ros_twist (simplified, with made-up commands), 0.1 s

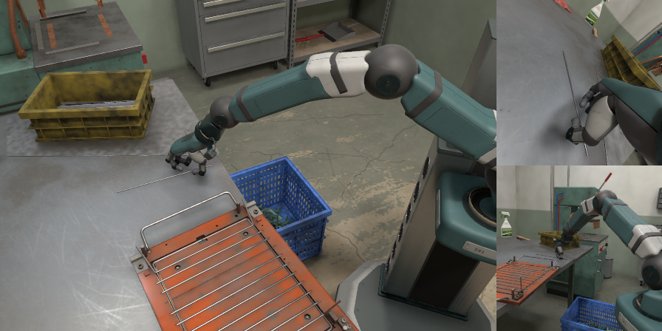R 116 -726 -5, 3 0 -100, 1 -100 0, 15, tips 17 26 106, 17 68 107, 6 43 74. Camera 765 -302 704, -69 -27 -67, -34 94 -2

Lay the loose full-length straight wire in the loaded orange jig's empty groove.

twist: {linear: {x: 0.013, y: 0.009, z: -0.002}, angular: {x: -0.01, y: 0.08, z: 0.13}}
gripper: {position: 0.014}
thumb: {thumb_x: 0.005, thumb_y: 0.025, thumb_z: -0.005}
index: {index_x: 0.008, index_y: -0.021, index_z: -0.005}
middle: {middle_x: 0.000, middle_y: 0.000, middle_z: 0.000}
